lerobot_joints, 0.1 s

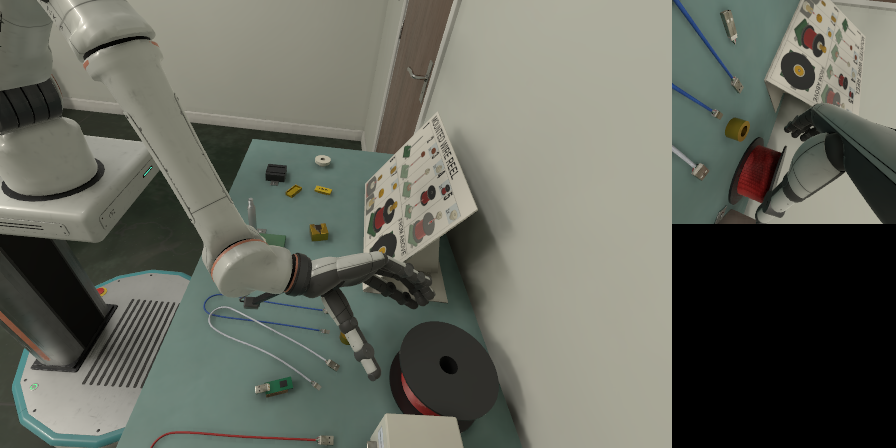R joints 29 42 107 116 53 118, 762 -256 83, 74 -49 -46, 55 84 0, 136, tips 21 -16 175, 30 148 177, 6 149 178, -18 150 172, -40 146 147. Torso joints 534. Base. Camera 610 -549 574, 6 75 -66, 99 2 11
{"j1.pos": 29.1, "j2.pos": 42.5, "j3.pos": 107.0, "j4.pos": 115.8, "j5.pos": 53.2, "j6.pos": 117.9, "grip.pos": 100, "thumb_x.pos": 20.9, "thumb_y.pos": -15.9, "thumb_z.pos": 175.1, "index_x.pos": 29.6, "index_y.pos": 148.2, "index_z.pos": 177.0, "middle_x.pos": 5.6, "middle_y.pos": 148.8, "middle_z.pos": 178.0, "ring_x.pos": -17.9, "ring_y.pos": 150.1, "ring_z.pos": 172.1, "little_x.pos": -39.6, "little_y.pos": 145.7, "little_z.pos": 146.6, "t1.pos": 534.3, "forward.pos": 0.0, "left.pos": 0.0, "turn_left.pos": 0.0}

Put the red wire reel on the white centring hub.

{"j1.pos": 25.7, "j2.pos": 42.9, "j3.pos": 108.7, "j4.pos": 128.6, "j5.pos": 53.5, "j6.pos": 109.4, "grip.pos": 100, "thumb_x.pos": 21.1, "thumb_y.pos": -15.9, "thumb_z.pos": 175.4, "index_x.pos": 29.6, "index_y.pos": 148.2, "index_z.pos": 177.0, "middle_x.pos": 5.6, "middle_y.pos": 149.0, "middle_z.pos": 178.0, "ring_x.pos": -17.9, "ring_y.pos": 149.9, "ring_z.pos": 172.2, "little_x.pos": -39.7, "little_y.pos": 147.2, "little_z.pos": 146.5, "t1.pos": 534.3, "forward.pos": 0.0, "left.pos": 0.0, "turn_left.pos": 0.0}
